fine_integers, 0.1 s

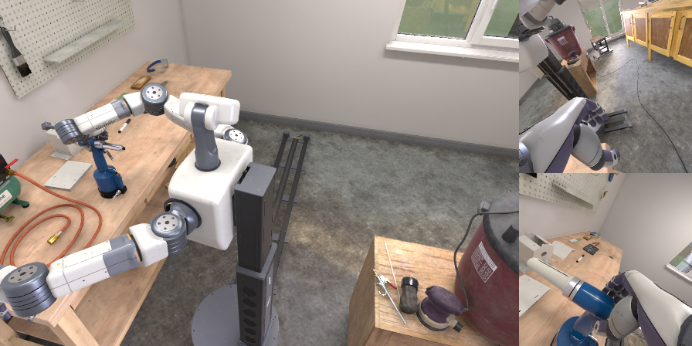R 652 -121 284, 21 -20 -96, 15 -96 23, 49, tips 16 15 125, 20 79 126, 4 78 126, -13 73 121, -28 76 110. L 466 500 112, -9 26 -96, 95 32 0, 56, tips 15 -11 124, 21 -83 126, 4 -82 125, -12 -83 122, -28 -86 109. Base. Camera -371 700 1116, 25 -71 -66, -94 -34 1
65233,-12066,28379,28979,2563,2877,4859,1593,1458,12464,2041,7878,12571,366,7755,12586,-1274,7314,12131,-2782,7611,10958,46648,50012,11209,-16889,-23575,-2383,5642,1489,-1111,12424,2097,-8265,12565,410,-8242,12489,-1239,-8335,12164,-2774,-8570,10936,0,0,0

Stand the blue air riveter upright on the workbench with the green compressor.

65135,-11940,28976,28983,2574,2834,7133,1495,457,12410,2041,8959,12521,367,8944,12493,-1274,8638,12189,-2774,9009,10842,46655,50024,11217,-16889,-23576,-2381,5672,1511,-1073,12419,2094,-8283,12566,411,-8270,12551,-1242,-8385,12164,-2763,-8552,10908,3,-8,1
